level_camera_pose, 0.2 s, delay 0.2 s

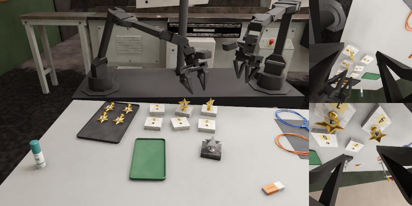R 178 405 838, 30 84 -45, 83 1 56, 64. L 358 362 858, -14 98 -15, 13 -13 -98, 66. Camera 526, 0 49 87, 100 0 0
R545601460530584455583501556064 L590591464486598485513487402066

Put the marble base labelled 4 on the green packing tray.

R557606464533582453582500557064 L605589471481595476560492421066
